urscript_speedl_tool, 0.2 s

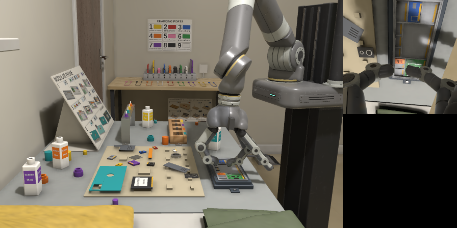R 151 358 921, -5 100 -1, 100 5 3, 21, tips 0 -23 158, 30 124 157, 0 21 160, -30 124 157. Camera 407, 0 23 97, 100 -2 0

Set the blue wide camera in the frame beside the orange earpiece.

speedl(in_tool([0.049, -0.051, -0.017, 0.00, 0.01, 0.26]), a=5)
rq_move(227)
set_thumb([0.000, 0.019, -0.006])
set_index([0.000, -0.007, 0.004])
set_middle([0.000, -0.023, -0.012])
set_ring([0.000, 0.000, 0.000])
